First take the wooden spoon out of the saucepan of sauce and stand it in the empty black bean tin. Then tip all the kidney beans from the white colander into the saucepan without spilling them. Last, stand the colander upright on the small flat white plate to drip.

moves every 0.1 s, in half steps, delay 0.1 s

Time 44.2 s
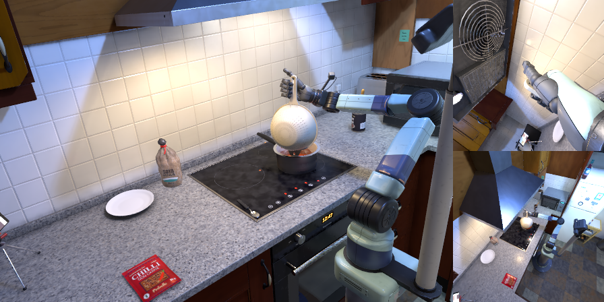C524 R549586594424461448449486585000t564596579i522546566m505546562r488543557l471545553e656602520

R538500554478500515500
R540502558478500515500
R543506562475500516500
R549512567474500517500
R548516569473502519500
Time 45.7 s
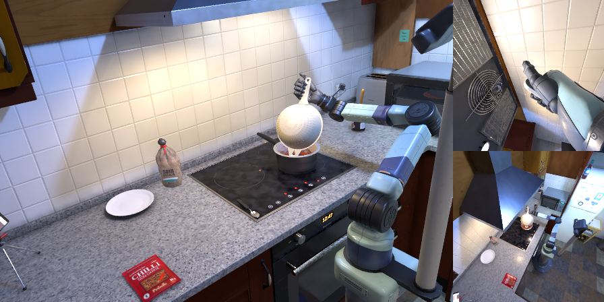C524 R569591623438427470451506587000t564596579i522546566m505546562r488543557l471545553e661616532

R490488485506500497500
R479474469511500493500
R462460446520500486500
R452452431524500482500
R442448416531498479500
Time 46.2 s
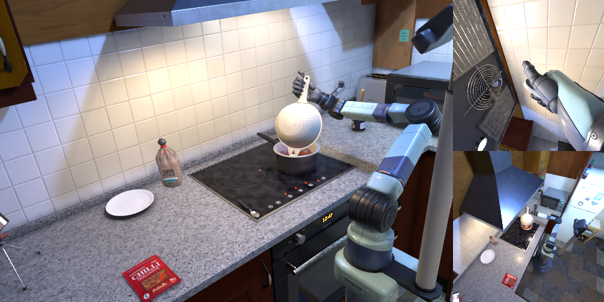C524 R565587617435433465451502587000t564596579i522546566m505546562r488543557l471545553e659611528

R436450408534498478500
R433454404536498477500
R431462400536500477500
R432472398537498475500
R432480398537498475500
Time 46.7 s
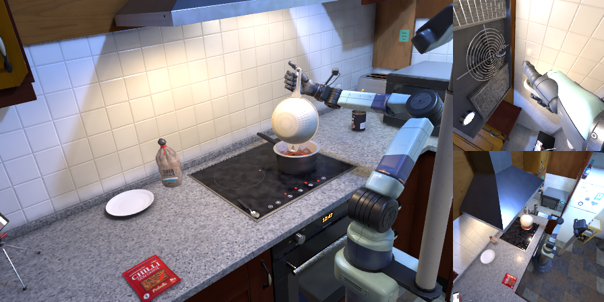C524 R551577596426456450450488585000t564596579i522546566m505546562r488543557l471545553e654599517

R433490397537498475500
R433498397537498475500
R434508398536496477500
R436516399537496475500
R440524401537496475500
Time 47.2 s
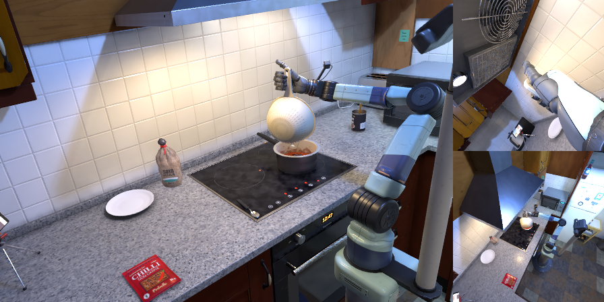C524 R536578573421485440445474579000t564596579i522546566m505546562r488543557l471545553e647590505

R441530402537496475500
R443538407537496475500
R446544409539496476500
R450550414539496476500
R453556417537496475500e489490459
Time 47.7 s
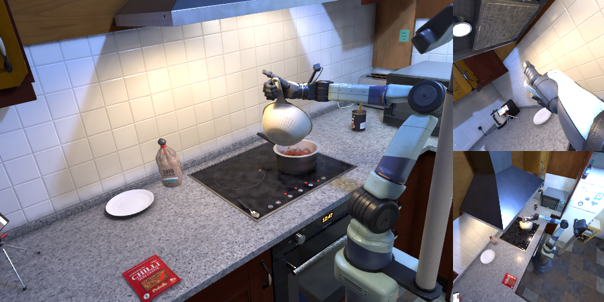C524 R524586552423517438437464569000t564596578i522546566m505546562r488543557l471545553e643585494

R458556425535498476500e491492463
R463556435533498480500e493494468
R473546450526498483500
R482536464520498486500
R490520481512498491500
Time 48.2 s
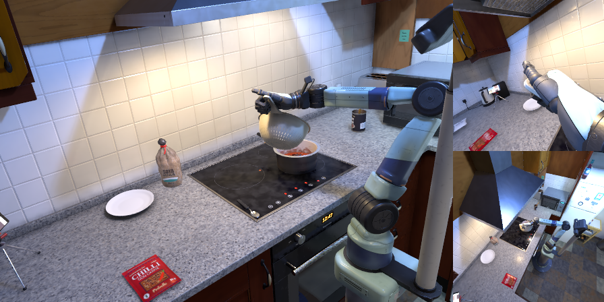C524 R516599538428542444430459558000t564596578i522546566m505546562r488543557l471545553e642584488

R496510491
hold
hold
hold
R485506489505500499500
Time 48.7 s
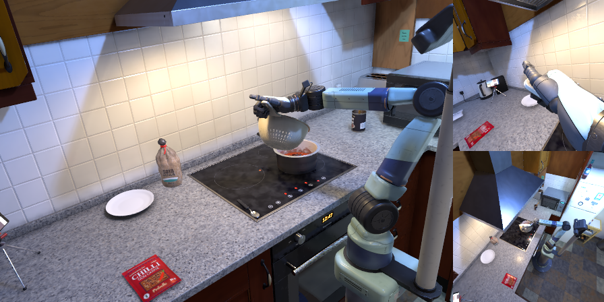C524 R516601536430546445429459556000t564596578i522546566m505546562r488543557l471545553e642584487

R468514475509498496500
R446526457513496494500e478490506
R432534445516494493500e467486509
R420544435518492492500e456482509
R410548428521492491500e446478510
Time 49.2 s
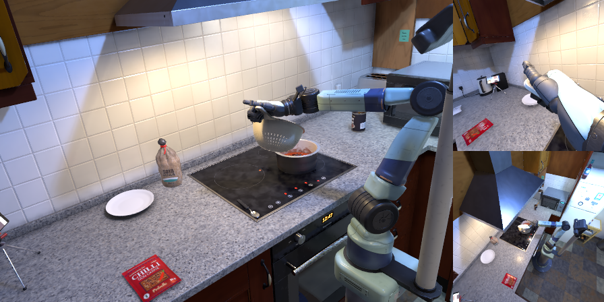C524 R505607528434553447425456550000t564596578i522546566m505546562r488543557l471545553e637582489

R405552425522492490500
R403554424522492490500e435480520
R404556426522490490500
R404556426524490491500
R400556429524490491500
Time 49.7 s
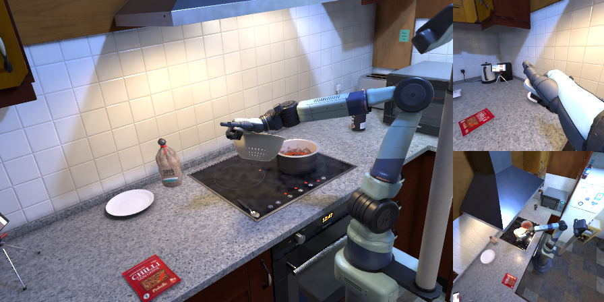C524 R484619511441565452419455537000t564596578i522546566m505546562r488543557l471545553e622577492

R399556430524490491500
R397556434523490492500
R396556436523488492500
R393554441522488494500
R391554444520486493500
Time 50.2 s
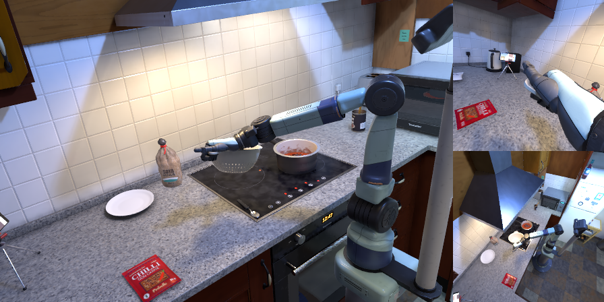C524 R465630498449575459414455524000t564596578i522546566m505546562r488543557l471545553e594575476

R389554448520486493500e356534417
R387554451519484495500e362544435
R384554456518484497500e363556437
R382552460518484497500e362570439
R382550464516484496500
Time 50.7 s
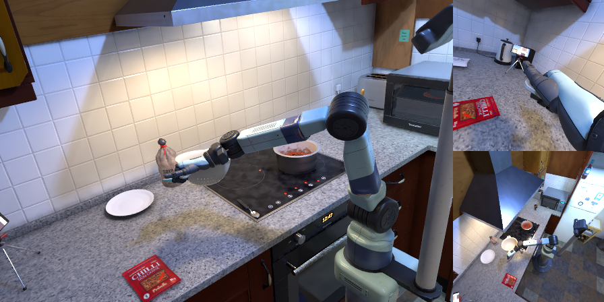C524 R438643487457583465410456506000t564596578i522546566m505546562r488543557l471545553e563585460

R380546468515482497500
R382546473513482498500e377592478
R381546475514480499500e381598489
R381546482514482499500
R381546494512482500500
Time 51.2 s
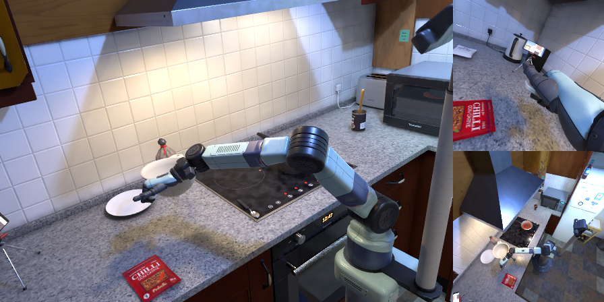C524 R415653481463587467410458490000t564596578i522546566m505546562r488543557l471545553e536604456

R390544511509486501500
R403542527508488502500e412602553
R419540541507490504500e425596558
R430538550505492503500
R441536558502494504500
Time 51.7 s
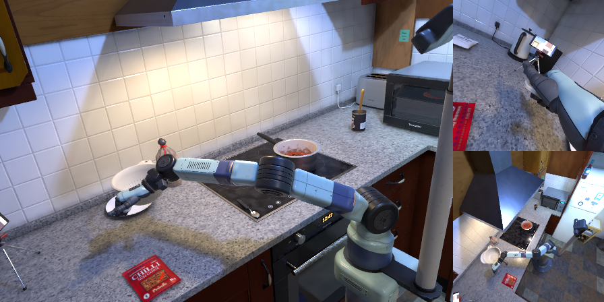C524 R394663485467589469411459478000t564596578i522546566m505546562r488543557l471545553e517626468

R446534566
R451532569502498504500
R455530566502498504500
R463526557
R471522546501498503500
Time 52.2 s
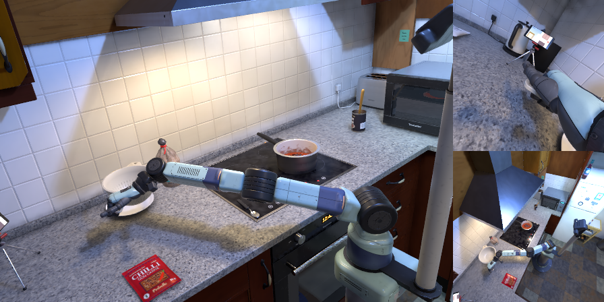C524 R382670498466589469413458475000t564596578i522546566m505546562r488543557l471545553e510643489

R482512527
hold
hold
hold
hold
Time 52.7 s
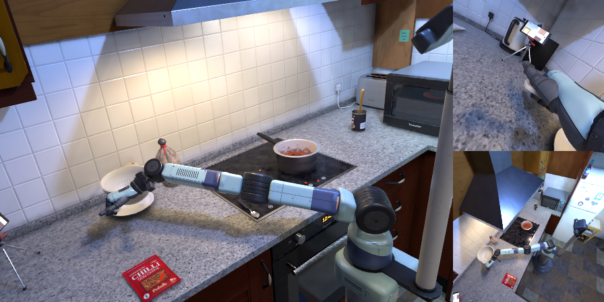C524 R379672503466589469413457474000t564596578i522546566m505546562r488543557l471545553e509649498

R500502500
R498506499
R498510499
R498512499500500500500
R500512500
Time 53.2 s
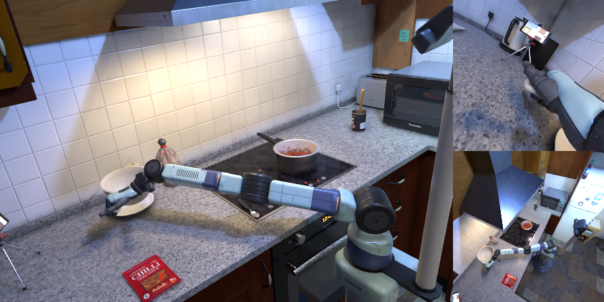C524 R379674503466588469413457475000t564596578i522546566m505546562r488543557l471545553e509650498

R498512499
R498512499
R498512499
R498512499
R498512499
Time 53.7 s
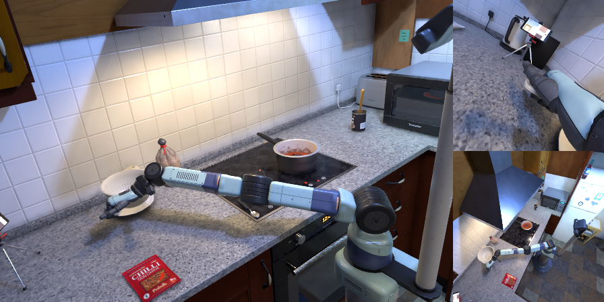C524 R379676503465588468413457475000t564596578i522546566m505546562r488543557l471545553e509651497

R498514499
R498514499500500500500
hold
R500506500
hold
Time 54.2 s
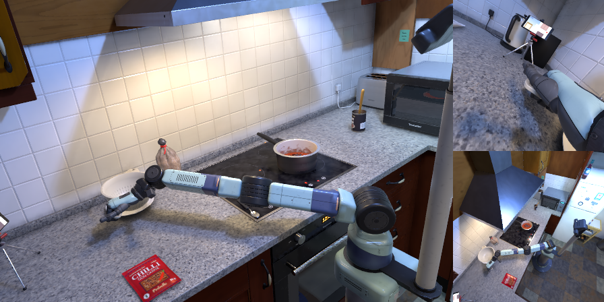C524 R378679502465588468413457475000t564596578i522546566m505546562r488543557l471545553e509652497

Rm500501497
Ri501500497
hold
R500500500498500499500i501500500m500500501r500500501l500500501
Ri499504515m500503519r500502519l500499513
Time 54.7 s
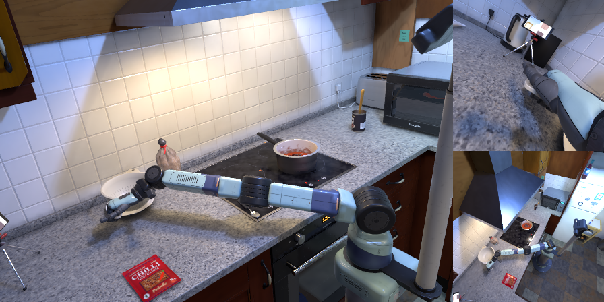C524 R378679502466588468413457475000t564596578i523546566m505546562r488543557l471545553e509652497

Ri499515528m500518538r500517538l499508528
Ri500523528m500525538r499527539l498518531
Ri501520519r499525524
Rm500511508r499513508
Ri500506503m500508503r500504502
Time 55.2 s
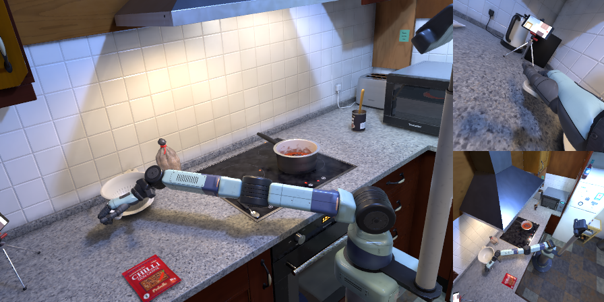C524 R379679502466588467413457475000t564596579i523568599m505569605r487567600l469560587e509652498

Rm500505502
hold
hold
hold
hold
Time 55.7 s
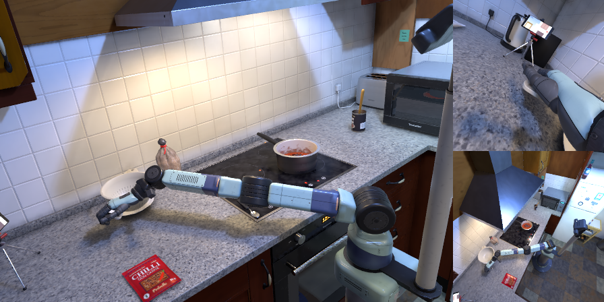C524 R379679502466588467413457475000t564596579i522572601m505575607r487569601l469562587e509652498

R501482491501500503500i500502502m500503501r500503502l500502501
R501462482501500505500i501505503m500506503r500506503l500504503
R503442471500500507500
R505436471500500507500i501506502m500506503r499506503l499505502
R513434470503502506500
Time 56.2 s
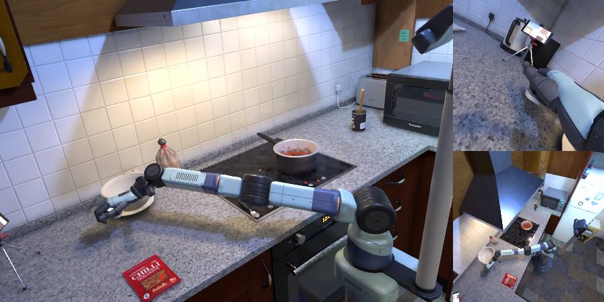C524 R379673499463587468414455475000t564596579i523577603m505580610r487575604l469566590e509646492

R525434473503502506500i500503501m500503501
R545436478506506506500r500501500
R569438484507508504500
R590442487511512502500
R603448493512512500500
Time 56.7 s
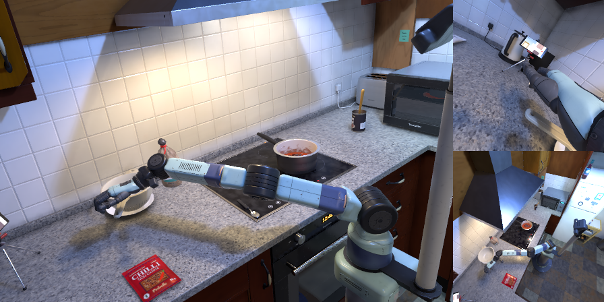C524 R387659494458586472416452477000t564596579i523580605m505584611r487578606l468569591e517626472

R610450494513514498500
R610452497513514498500
R608452497511514497500
R600456498511512497500e588424447
R582462499508510498500
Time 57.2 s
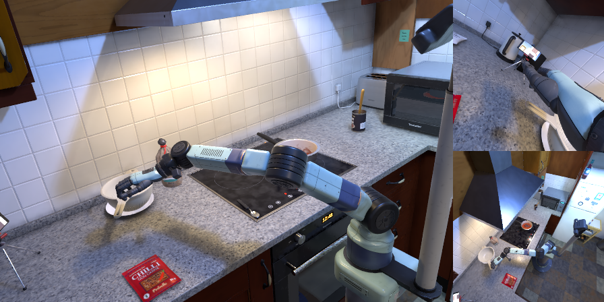C524 R412647494456588485413454482000t564596579i523580605m505584611r487578606l468569591e535606455

R560472500507508500500
R535484499
hold
R504498500501500498500
hold
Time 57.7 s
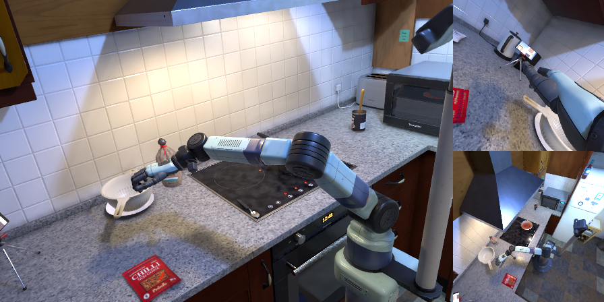C524 R420643494455589489413454484000t564596579i523580605m505584611r487578606l468569591e543600451

hold
hold
hold
hold
hold
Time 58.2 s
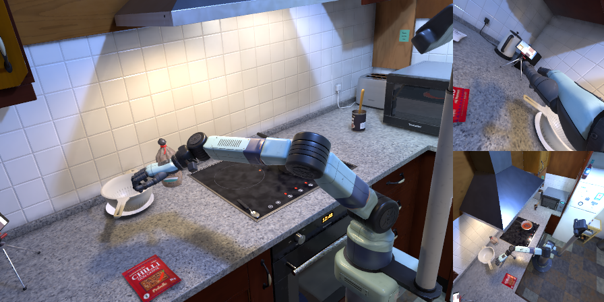C524 R420643494456589489412455483000t564596579i523580605m505584611r487578606l468569591e543600451

hold
hold
hold
hold
hold
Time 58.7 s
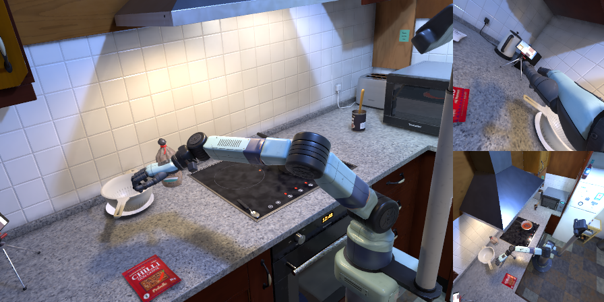C524 R420643494456589489412455483000t564596579i523580605m505584611r487578606l468569591e543600451

hold
hold
hold
hold
hold
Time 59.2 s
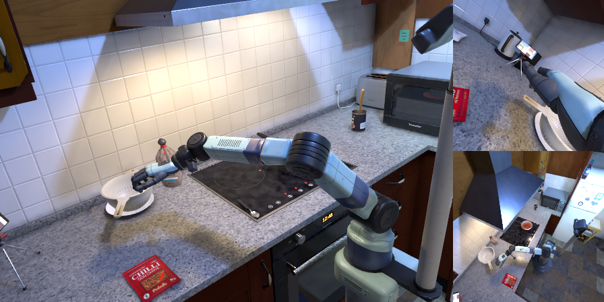C524 R420643494456589489412455483000t564596579i523580605m505584611r487578606l468569591e543600451

done
